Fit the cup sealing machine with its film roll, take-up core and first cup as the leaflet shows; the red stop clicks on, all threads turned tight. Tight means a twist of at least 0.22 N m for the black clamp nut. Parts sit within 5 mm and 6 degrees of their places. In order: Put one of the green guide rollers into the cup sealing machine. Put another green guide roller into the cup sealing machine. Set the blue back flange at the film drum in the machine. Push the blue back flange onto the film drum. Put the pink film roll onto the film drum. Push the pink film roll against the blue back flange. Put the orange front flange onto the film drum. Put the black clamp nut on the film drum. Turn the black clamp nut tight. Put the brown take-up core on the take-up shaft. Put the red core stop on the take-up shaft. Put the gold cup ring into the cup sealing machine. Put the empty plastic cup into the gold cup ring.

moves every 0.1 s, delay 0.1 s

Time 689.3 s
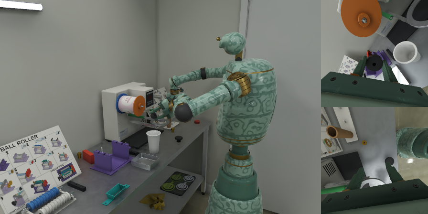C517 R522644698500600499587500451062e581580740 L484626620415547525550586507042e525594534

L498492519501508518500e498501508
L498492518501508518500
L499491519500509517500
L498492518500509516500
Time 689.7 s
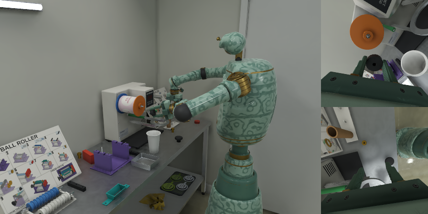C517 R522644698500600499587500451062e581580739 L483623628410524536526596503042e524595538

L495493518500508515500
L492494518500507513500
L488495517500505509500
L485497515500503505500
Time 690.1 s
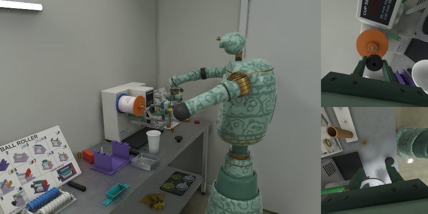C517 R522644698500600499587500451062e581580739 L480620636411504546505600500042e523595542

L486498510500501503500e496494511
L491499506
L496499502
hold
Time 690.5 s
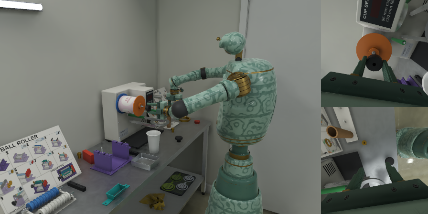C517 R522644698500600499587500451062e581580739 L475619640413499548499600500042e522593546

hold
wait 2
L500499501
hold
L499499501
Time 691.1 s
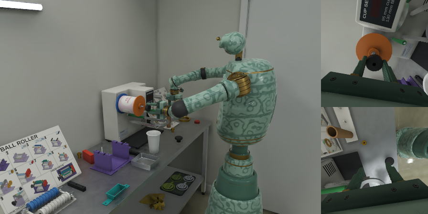C517 R522644698500600499587500451062e581580739 L474619641412500548500600500042e521593547

L497499502
L496498503
L496498503
L497498503
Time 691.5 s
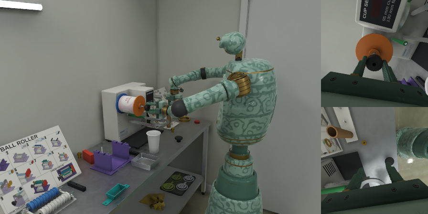C517 R522644698500600499587500451062e581580739 L473619642412500548500600500042e521593548

L497499503
L497499503
L496499503
L496499503
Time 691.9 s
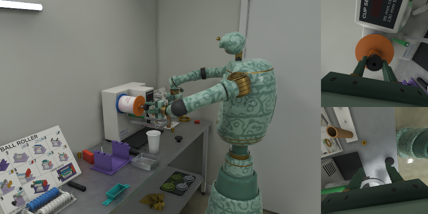C517 R522644698500600499587500451062e581580739 L471618643412500548500600500042e521593549

L496499503
L496499503
L496499503
L496499502
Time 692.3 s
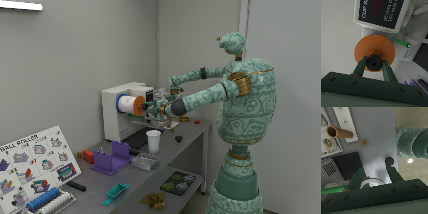C517 R522644698500600499587500451062e581580739 L469618644412500548500600500042e521592551

L496499502
L496499502
L497499502
L501499500
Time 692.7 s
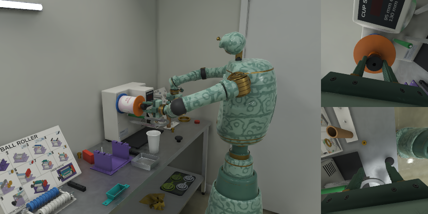C517 R522644698500600499587500451062e581580739 L468618645412500548500600500042e520592552

hold
hold
hold
hold
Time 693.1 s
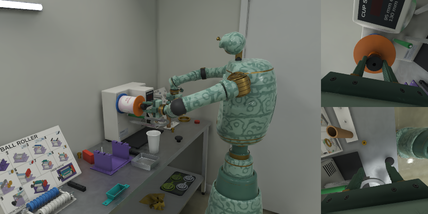C517 R522644698500600499587500451062e581580739 L468618645412500548500600500042e521592552

hold
L500499500485500508500
L500499500469500517500
L500499500463500521500e493478510
L500499500463500521500
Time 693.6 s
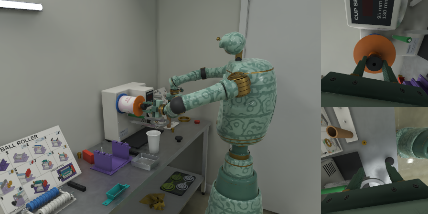C517 R522644698500600499587500451062e581580739 L468618645412500548488597479042e520589553

L500499500462500521500e494475513
L500499500462500521500
L500499500462500521500
L500498500465499519500e498479514
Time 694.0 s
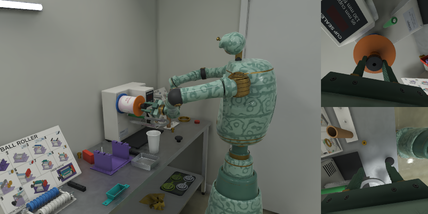C517 R522644698500600499587500451062e581580740 L468619645413499548463564433042e517580558

L500498500478499512500
L501498500491499505500
hold
hold
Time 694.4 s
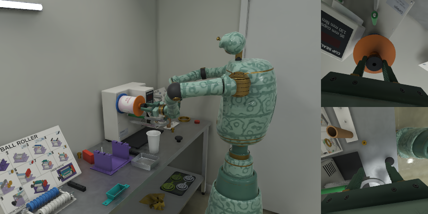C517 R522644698500600499587500451062e581580739 L468619645413500549454531417042e517574561

L500499499500499500517
L500499499503499498500
L501500499519499489500
L501501500535500480500e502520487
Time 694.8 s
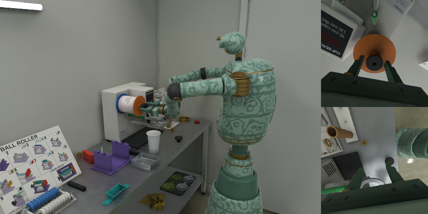C517 R522644698500600499587500451062e581580739 L467618645412500548454532417059e517575561

L500500500543500476500
L501499500545500475500e505524485
L501499499545500474500
L501499500545500475500e507524488
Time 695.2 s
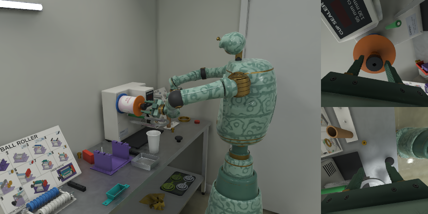C517 R522644698500600499587500451062e581580739 L467618645412500548474584452059e518584555

L501500500545500475500
L501500500545500475500
L501499499545500475500e510524492
L501499500545500475500
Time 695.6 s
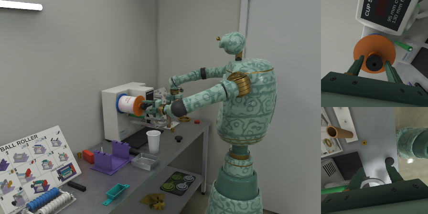C517 R522644698500600499587500451062e581580739 L468618645412501548509598516059e522595551

L501499500544500475500e511523495
L500500500544500475500
L500499500545500475500e514523497
L501500500545500475500
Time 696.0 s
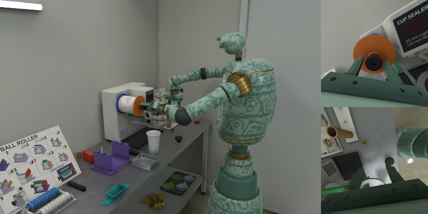C517 R522644698500600499587500451062e581580740 L468618645412501548540559571059e527606549

L502500499545500475500e516523500
L501500499545500476500
L501499500545500476500e518522504
L501499500545500475500
